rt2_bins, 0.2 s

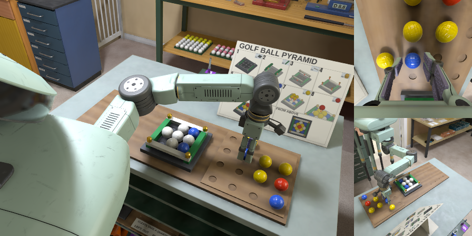R 616 -411 52, 0 0 -100, -97 25 0, 51. Base. Camera -50 -296 703, 75 14 -64, 22 -98 4

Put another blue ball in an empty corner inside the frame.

0 128 128 128 128 128 128 232 128 128 128
